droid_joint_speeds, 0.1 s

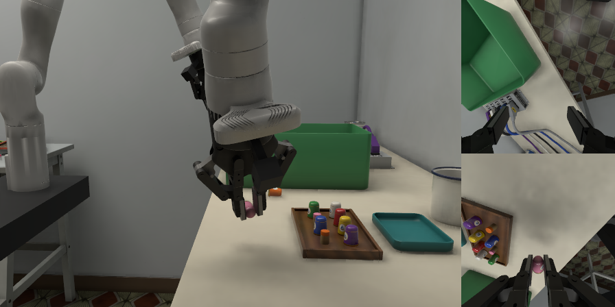R joints 14 46 19 77 -43 61 -50, 648 -167 71, 7 39 -92, -94 -28 -19, 17. L joints -5 19 -2 104 1 35 125, 576 354 167, 38 1 -93, -78 54 -31, 85. Camera 654 -690 232, -6 98 -19, 100 6 0

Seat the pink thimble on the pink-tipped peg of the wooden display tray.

[0.34, -0.22, 0.14, 0.53, -0.28, -0.88, 0.86, 0.87, 0.01, 0.00, 0.00, 0.00, 0.01, 0.00, -0.01, 0.00]
